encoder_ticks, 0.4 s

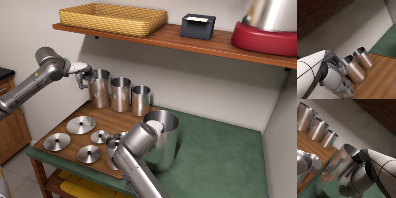R joints 41 21 -68 108 0 -68 62, 585 90 161, 26 14 -96, 84 46 29, 40, tips 14 23 134, 25 78 136, 7 79 135, -12 80 131. L joints -1 40 12 127 29 -74 22, 545 497 246, 27 4 -96, -95 -13 -27, 6, tips 17 -34 123, 18 -67 123, 7 -47 80, -11 -44 71. Torso joints 892. Base. Camera 153 -344 733, 58 62 -52, 75 -66 5
2516,2292,1272,3282,2046,1278,2748,40,14,23,134,25,78,136,7,79,135,-12,80,131,2035,2505,2186,3490,2374,1203,2294,6,17,-34,123,18,-67,123,7,-47,80,-11,-44,71,892,0,0,2048

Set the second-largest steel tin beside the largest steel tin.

2516,2292,1272,3282,2046,1278,2748,40,14,23,134,25,78,136,7,78,135,-12,80,131,2037,2506,2184,3490,2372,1201,2295,38,12,-11,134,17,-94,136,5,-62,114,-11,-47,98,892,0,0,2048
